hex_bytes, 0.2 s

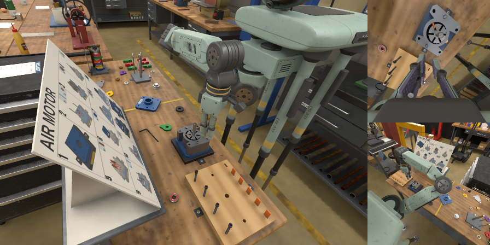R 109 405 452, 0 100 1, 52 0 86, 16. Base. Camera 524, 4 64 77, 100 -7 0

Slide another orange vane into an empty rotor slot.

5DC7D68E780E7F8AD9DDD800800800
